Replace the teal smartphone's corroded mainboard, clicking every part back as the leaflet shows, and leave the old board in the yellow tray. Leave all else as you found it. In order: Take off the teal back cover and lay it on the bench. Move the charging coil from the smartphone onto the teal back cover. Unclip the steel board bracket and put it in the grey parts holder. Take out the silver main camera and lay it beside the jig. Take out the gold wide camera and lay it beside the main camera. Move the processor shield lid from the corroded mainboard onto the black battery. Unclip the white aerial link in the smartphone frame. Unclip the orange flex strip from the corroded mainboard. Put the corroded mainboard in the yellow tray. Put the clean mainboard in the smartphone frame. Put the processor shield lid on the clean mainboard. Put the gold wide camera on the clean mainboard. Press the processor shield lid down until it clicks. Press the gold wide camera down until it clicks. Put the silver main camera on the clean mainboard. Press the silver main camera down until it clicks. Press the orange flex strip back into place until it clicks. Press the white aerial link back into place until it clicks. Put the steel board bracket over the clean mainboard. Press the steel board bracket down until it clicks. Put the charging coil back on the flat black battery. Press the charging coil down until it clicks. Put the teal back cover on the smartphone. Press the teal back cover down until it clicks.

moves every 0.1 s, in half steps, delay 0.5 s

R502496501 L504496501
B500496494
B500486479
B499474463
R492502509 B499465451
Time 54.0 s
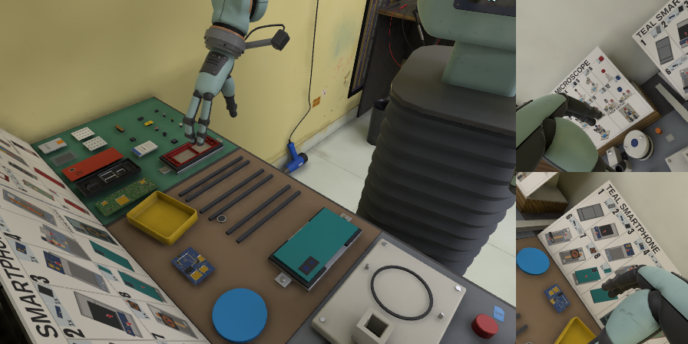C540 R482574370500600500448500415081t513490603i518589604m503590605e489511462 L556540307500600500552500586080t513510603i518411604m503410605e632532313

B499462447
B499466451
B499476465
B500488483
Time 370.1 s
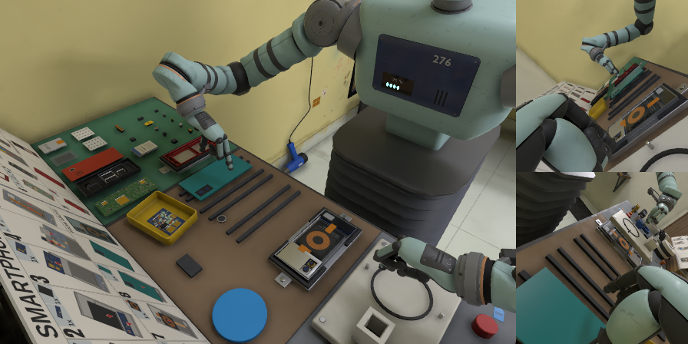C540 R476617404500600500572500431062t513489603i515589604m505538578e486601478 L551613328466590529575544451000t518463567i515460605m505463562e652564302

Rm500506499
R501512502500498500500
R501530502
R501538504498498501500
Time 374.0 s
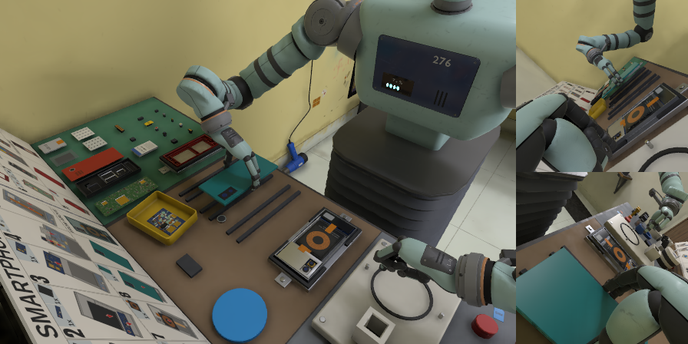C540 R495618386500600500574501432078t513493604i518583605m503584605e487608461 L551613328466590529575544451000t518463567i515460605m505463562e652564302

R576498432e536510423
R568502441e539510435
R555508451e540512451
R532522472
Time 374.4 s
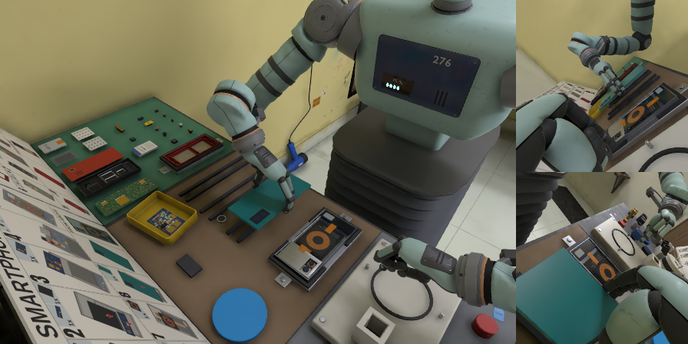C540 R510618372500600501573501432078t513493604i518583605m503584605e490611448 L551613328466590529575544451000t518463567i515460605m505463562e652564302

R512532492498502501500
R502522501
R499506502498500501500
R499498502
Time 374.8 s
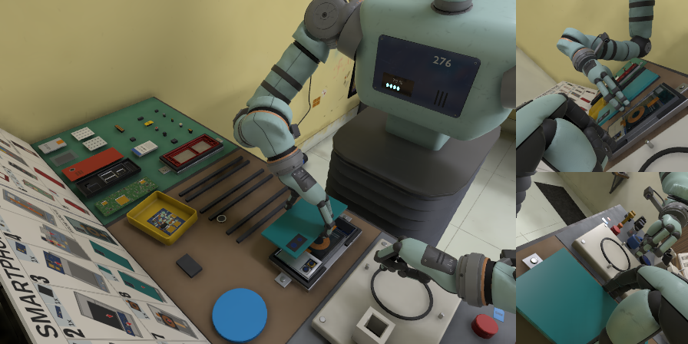C540 R526618357500600501573501432078t513493604i518583605m503584605e497613432 L551613328466590529575544451000t518463567i515460605m505463562e652564302

hold
R501498502
R501504502
R502508501500502500500
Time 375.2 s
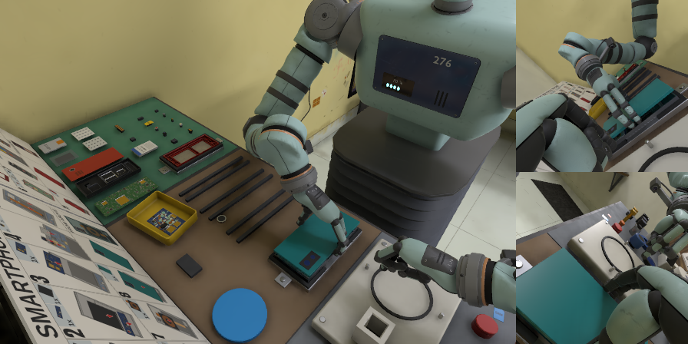C540 R530624353500600501573500431078t513493604i518583605m503584605e503616430 L551613328466590529575544451000t518463567i515460605m505463562e652564302

R502508501
R501506502
R501504502
R501504502
hold
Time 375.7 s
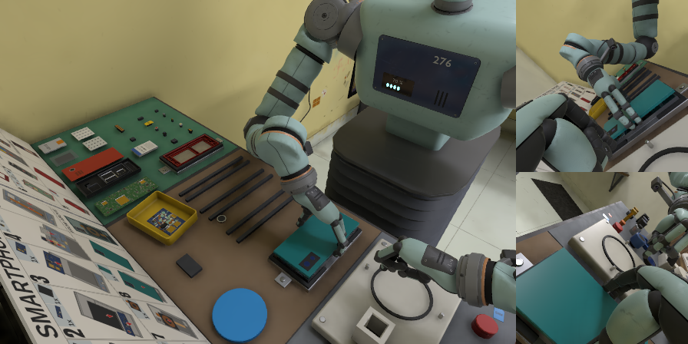C540 R530625353500600500573500431078t513493604i518583605m503584605e503616430 L551613328466590529575544451000t518463567i515460605m505463562e652564302

hold
R496502501
R494502502
R498500501
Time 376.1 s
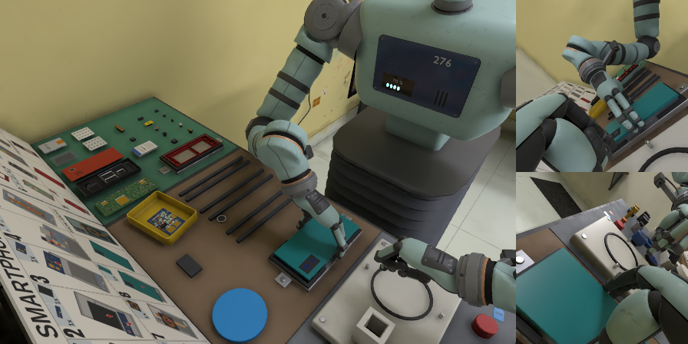C540 R530626353500600500572500431078t513492604i518583605m503584605e504617431 L551613328466590529575544451000t518463567i515460605m505463562e652564302

R501500498
R504500501t501509502
R506498507
R503498510
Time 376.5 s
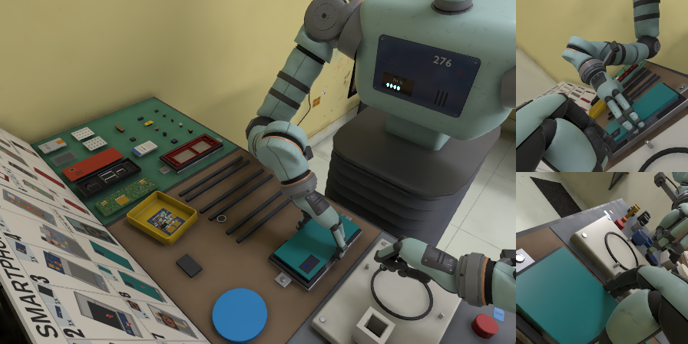C540 R530627353500600500572500431078t513492604i518583605m503583605e504617431 L551613328466590529575544451000t518463567i515460605m505463562e652564302

R498498509
R495498504
R494498500
R498498501
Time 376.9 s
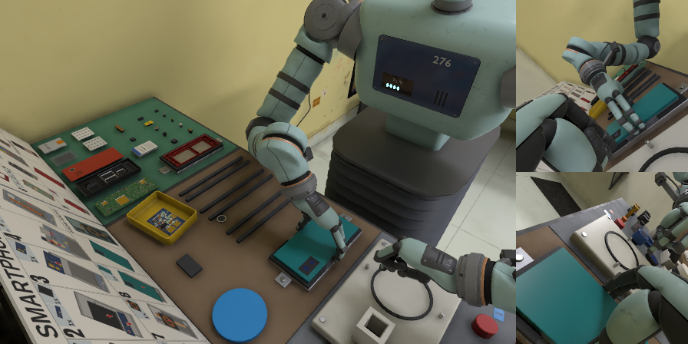C540 R530627353500600500572501431078t513492604i518582605m503583605e504617431 L551613328466590529575544451000t518463567i515460605m505463562e652564302

R502498501
hold
hold
Rt500506502i499495501
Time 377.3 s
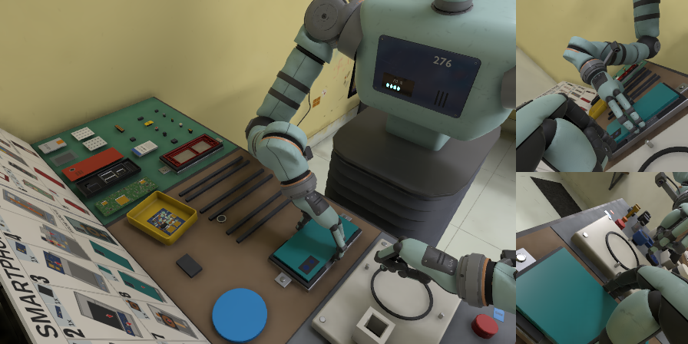C540 R530627353500600500572500431078t513492604i518583605m503583605e504617431 L551613328466589529575544451000t518463567i515460605m505463562e652564302

Rt500502500i500498500m500499500
Rt501500500i500501500m500501500
Rt501500500i500502500m500502500
Rt500499500i500503500m500503500
Ri500502500m500503500
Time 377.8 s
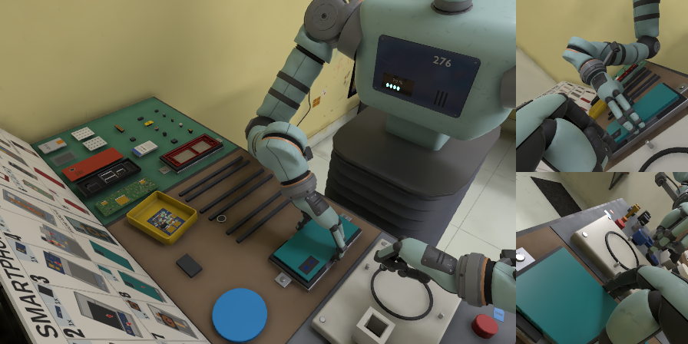C540 R530627353500600500572501431078t513492604i518583605m503583605e504617431 L551613328466590529575544451000t518463567i515460605m505463562e652564302

Rt500497499i500503499m500504500
Rt500498499i500503499m500504500
Rt500499500i500503499
Rt500501500
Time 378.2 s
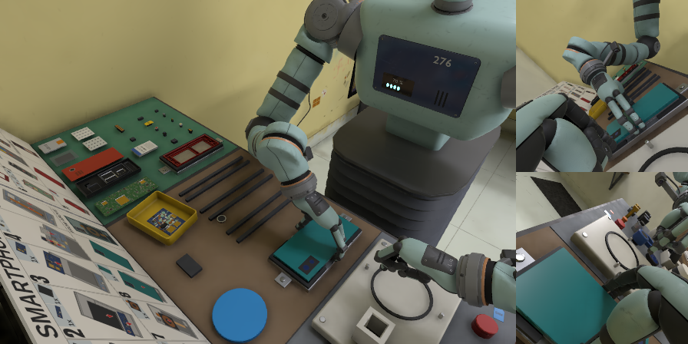C540 R530627353500600500572501431081t513490603i518584605m503584605e504617431 L551613328466590529575544451000t518463567i515460605m505463562e652564302

hold
hold
hold
hold
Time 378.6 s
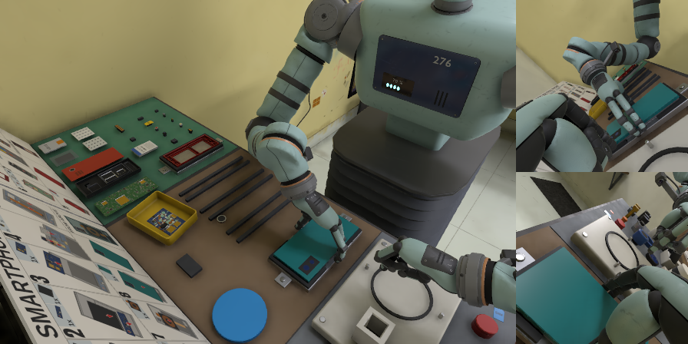C540 R530627353500600500572500431081t513488603i518588604m503589605e504617431 L551613328466590529575544451000t518463567i515460605m505463562e652564302

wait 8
R501490504
R501482504e500496494
R501474502
R501470502
R501468502
R499468502
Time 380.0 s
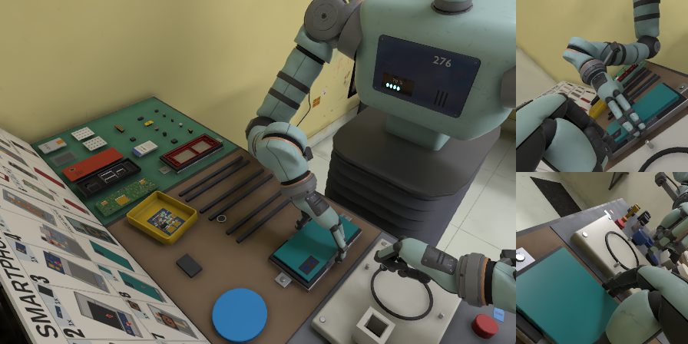C540 R530627353500600500572500431081t513489603i518589604m503590605e504617431 L551613328466590529575544451000t518463567i515460605m505463562e652564302

R501478502
R501490502
hold
hold
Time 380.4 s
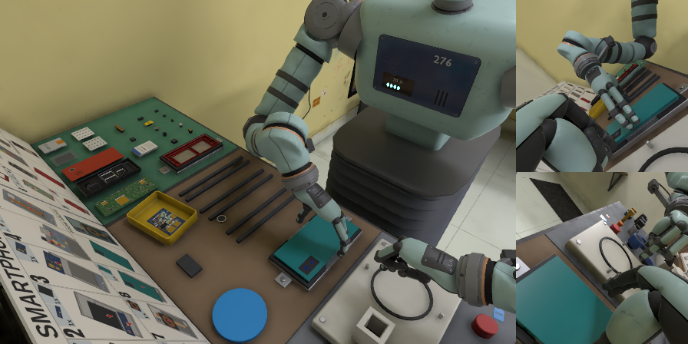C540 R530622353500600500572500431081t513489603i518589604m503590605e502615429 L551613328466589529575544451000t518463567i515460605m505463562e652564302

hold
hold
hold
hold
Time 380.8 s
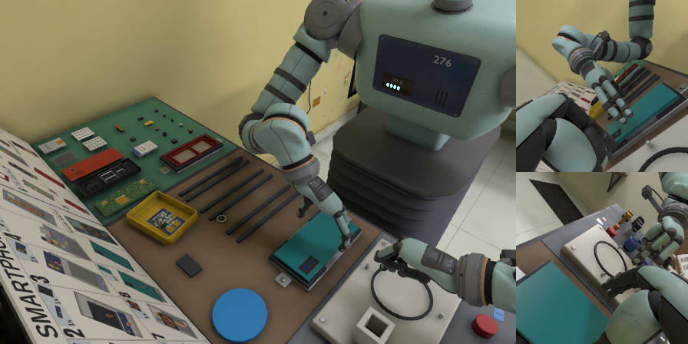C540 R530618353500600500572500431081t513489603i518589604m503590605e500613428 L551613328466590529575544451000t518463567i515460605m505463562e652564302

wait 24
R499494504
R493482510500502500500
R479470521500504500500
R455472540498510501500e470492534
R432478561500516500500e466496562 L497498505498500499500
R421480571500518500500e461492576 L488500516498498499500
R419482573500518500500e465488581 L477504529499496498500
R421484571502518499500e471486579 L461510547499492498500
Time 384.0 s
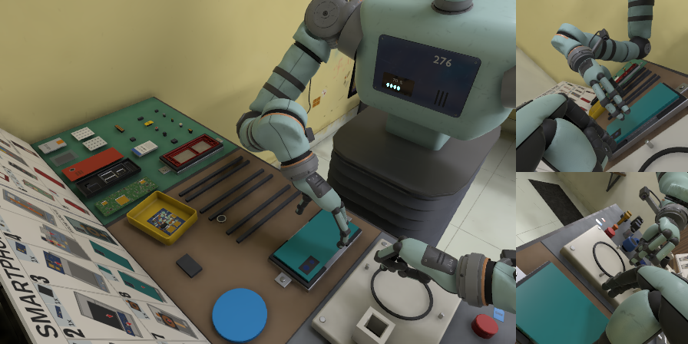C540 R528615355500600500571500430081t513489603i518589604m503590605e496611429 L551613328466589529575544451000t518463567i515460605m505463562e652564302

R427484565502516499500e477484571 L449512561498488499500
R447488547502512499500 L449512561498488499500
R469492530500508500500 L455510559499490498500
R481492520 L458508556499490498500e366398497
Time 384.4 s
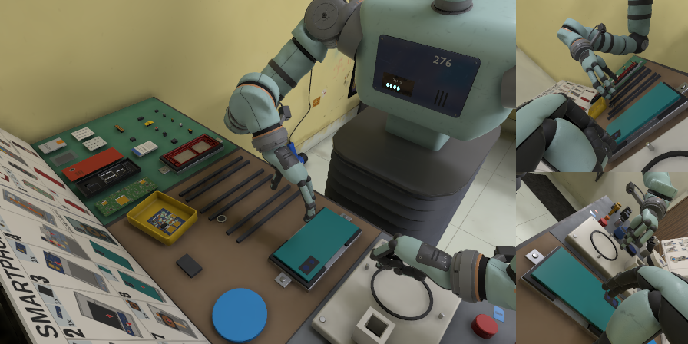C540 R512611369500600499561499421081t513489603i518589604m503590605e489609445 L548614331466590528576543452000t518463567i515460605m505463562e649564301

R489494512501502502500 L461510551498490499500e358402514
L463516544495488497500
R501498502 L477524528
L493528510
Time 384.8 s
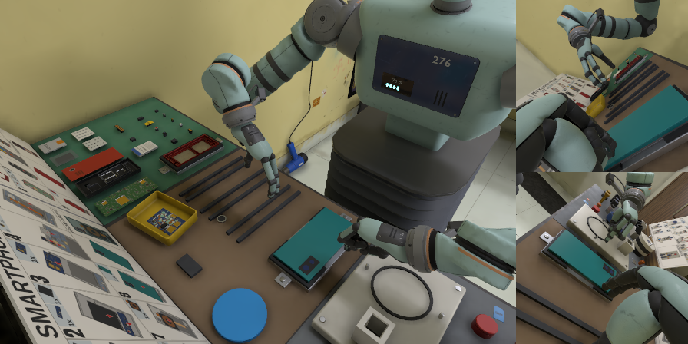C540 R500609379501600499553499415081t513489603i518589604m503590605e486607457 L537617344466591524581542458000t518463567i515460605m505463562e631555297

L502522501
L504510501
L504506501
L504508501
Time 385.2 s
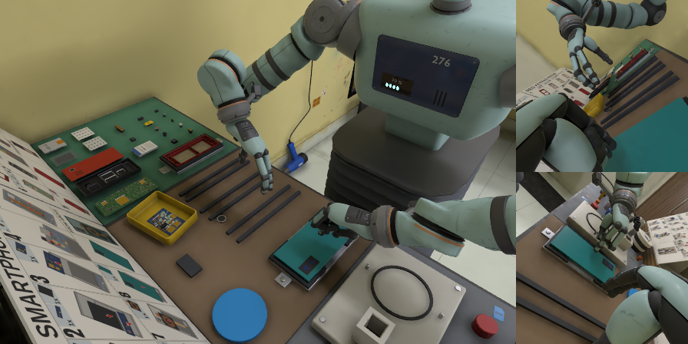C540 R498609381500600500553500415081t513489603i518589604m503590605e485606459 L530621352465591521584541463000t518463567i515460605m505463562e609541300

L506512500
L506516498i500501500
L504518499
L504520499i500504499
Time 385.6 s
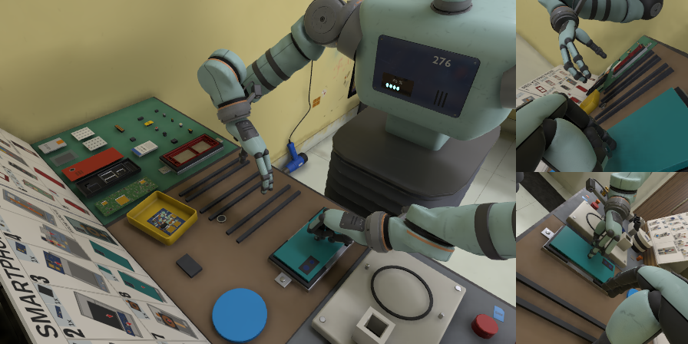C540 R498608381500600500553500415081t513489603i518589604m503590605e485606459 L530625353465591521584541463000t518463567i515459605m505463562e605544300

L502520499i500505498
Li500507498
L500520500i500507498
Li501509497
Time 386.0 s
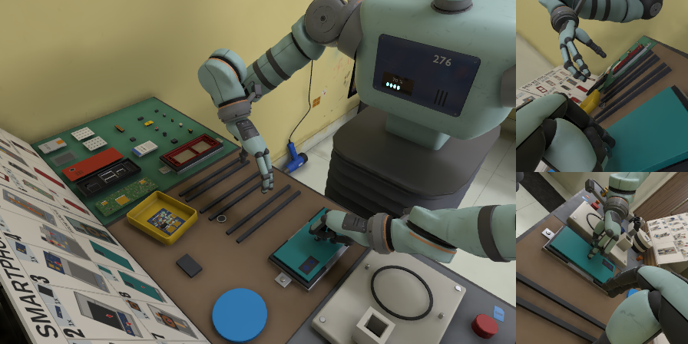C540 R498608381500600500553500415081t513489603i518589604m503590605e485606459 L530626352464591521583541463000t518463567i514456606m505463562e606545300

L498516501i501508498
L498514501i501509497
L498510501i501509497
L498506501i501509497
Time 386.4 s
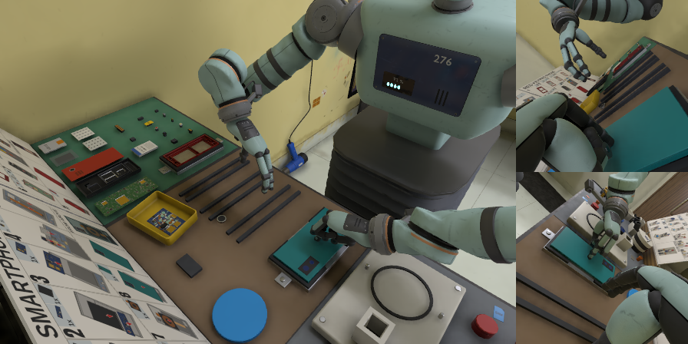C540 R499608381500600500553500415081t513489603i518589604m503590605e485606458 L531626352464591521583542463000t518463567i514454606m505463562e607546300

L498504501
L500502500
L502500499i501507497
L502496499
L501494502
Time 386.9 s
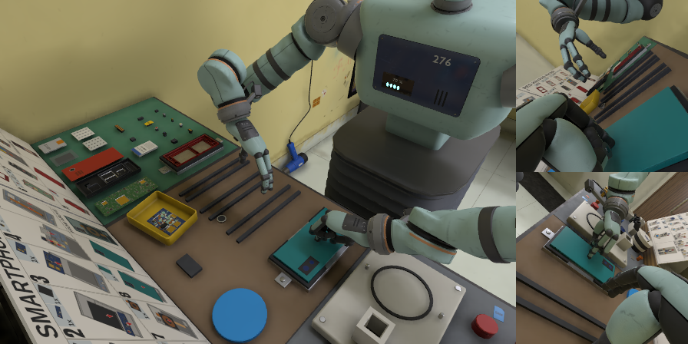C540 R498609381500600500553500415081t513489603i518589604m503590605e485606458 L530626353464591521583541463000t518463567i514457605m505463562e606546300

L502490501
L506478498i500501500
L512466492500502500500i499496502
L528468473502506501500i499495502
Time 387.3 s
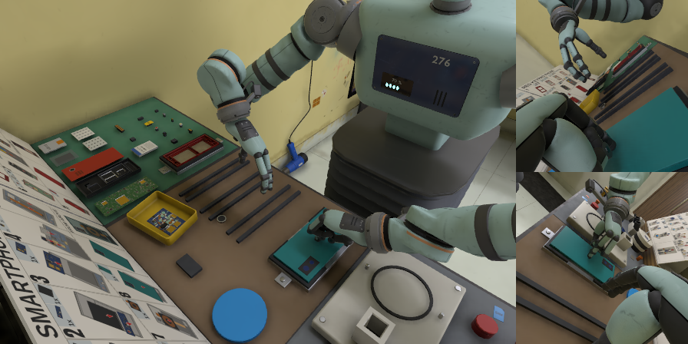C540 R498608381500600500553500415081t513489603i518589604m503590605e485606459 L529625353465591521584541463000t518463567i515461604m505463562e605545300

L542474459503512503500
L545482454501510502500
L539488453498506501500
L535490461500506500500
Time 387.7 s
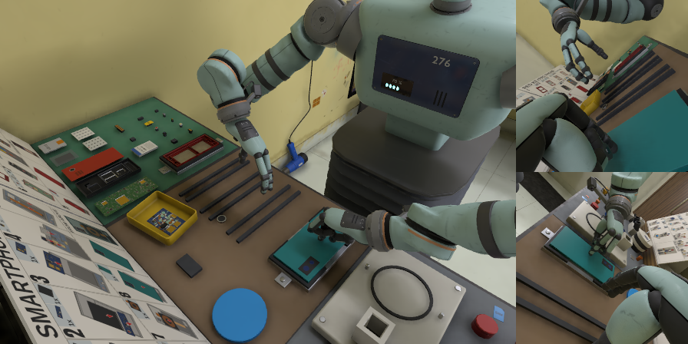C540 R498608381500600500553500415081t513489603i518589604m503590605e485606459 L530623352465591521584540463000t518464568i515465603m505463562e606542300

L534488465501508502500
L538484458501510504500
L544482452503510503500
L538484460502508501500
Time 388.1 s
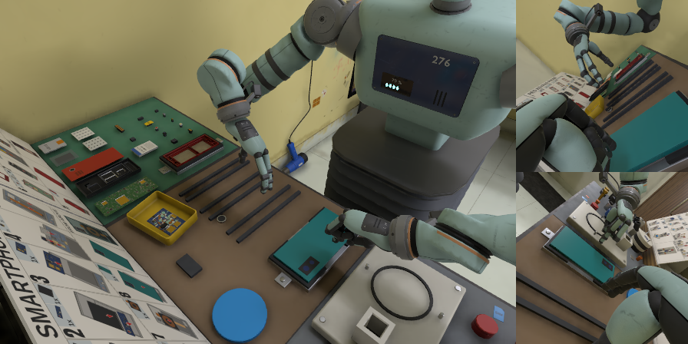C540 R498608381500600500553500415081t513489603i518589604m503590605e485606459 L537617345466591524581542458000t518463567i514460605m505463562e628552297

L527488471501506502500
L513494486
hold
hold
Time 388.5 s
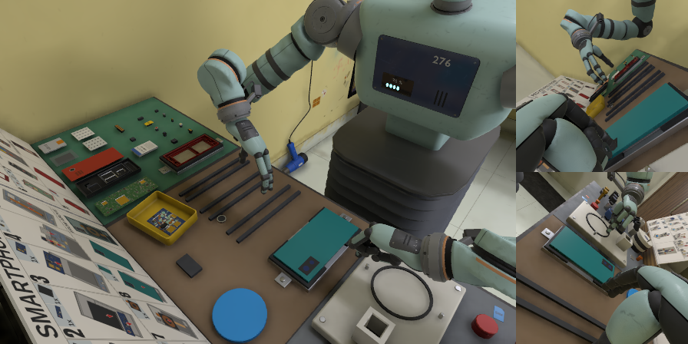C540 R498608381500600500553500415081t513489603i518589604m503590605e485606459 L546615334466590526577542453000t518463567i514460605m505463562e649566301

L501496502
hold
hold
hold
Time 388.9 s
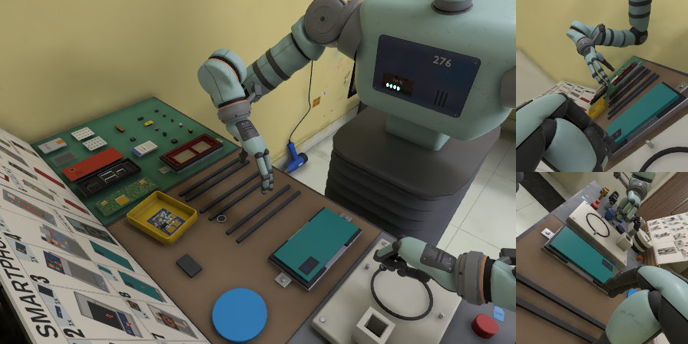C540 R498608380500600500553500415081t513489603i518589604m503590605e485606459 L551613328466590528575543450000t518463567i514460605m505463562e652566302

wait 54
L507486502
L513474502
L518462503
L521454502
L520458503e516468504
L513468502
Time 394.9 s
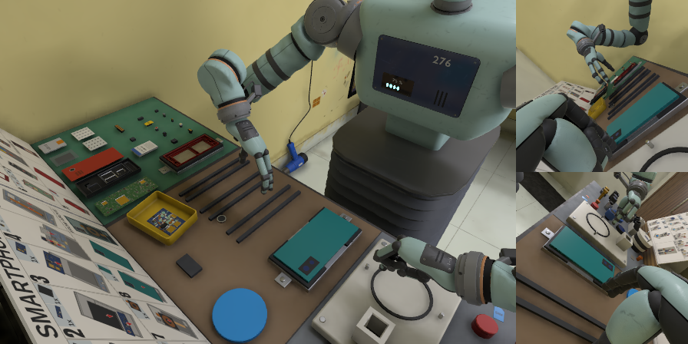C540 R498608381500600500553500415081t513489603i518589604m503590605e485606459 L551613328466590528575543450000t518463567i514460605m505463562e652566302

L506482500
hold
L502498501
hold
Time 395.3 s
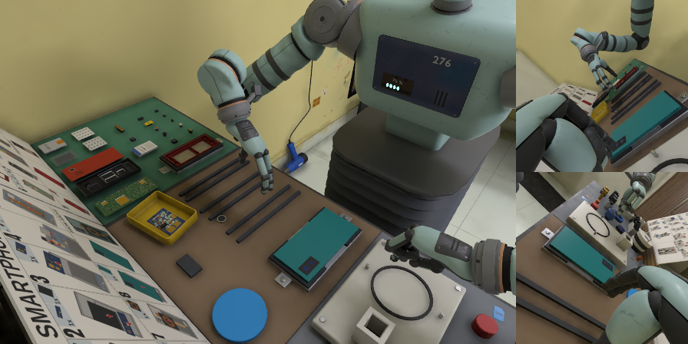C540 R498608381500600500553500415081t513489603i518589604m503590605e485606459 L554605328466590527575543450000t518463567i514460605m505463562e656561303

hold
hold
hold
Lt500499503i500496501m500500501
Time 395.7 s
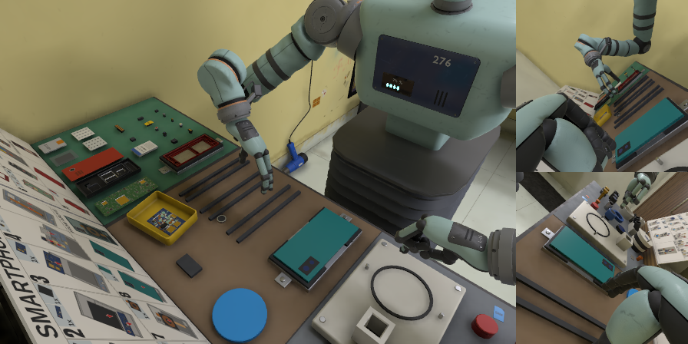C540 R498609380500600500553500415081t513489603i518589604m503590605e485606459 L556602328466590528575543450000t518463567i514460605m505463562e658557304

Lt499502517i499482504m499499513
Lt497519533i500465503m498487531
Lt496539534i502460501m498460540
Lt496542521i504466497m499450530
Lt498531505i504480496m500465514
Lt499517497i502489497m500481500
Lm500491499
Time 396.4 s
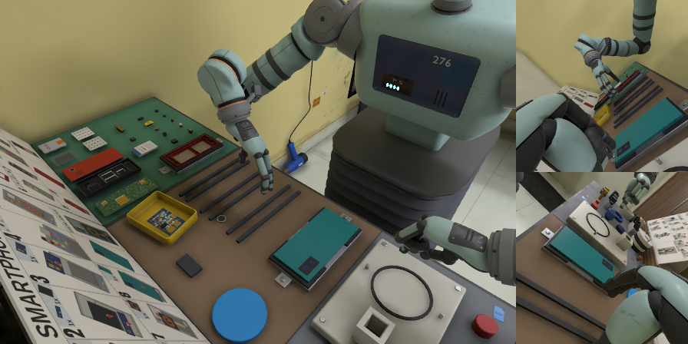C540 R498608380500600500553500415081t513489603i518589604m503590605e485606459 L556602328466590528575543450000t517463577i514452607m505464570e658557304

hold
hold
hold
hold
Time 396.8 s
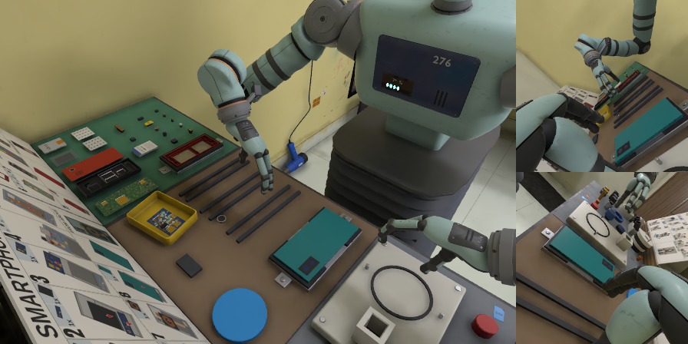C540 R498608381500600500553500415081t513489603i518589604m503590605e485606459 L556602328466590528575543450072t513503605i517416606m503419606e658557304

hold
hold
hold
hold
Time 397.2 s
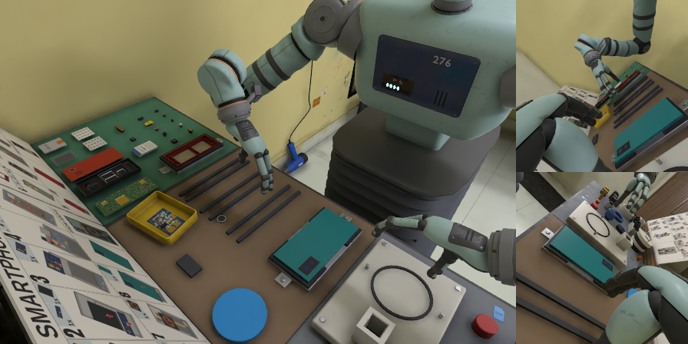C540 R498608380500600500553500415081t513489603i518589604m503590605e485606459 L556602328466590528575543450080t513511603i518411604m503411605e658557304

hold
hold
hold
hold
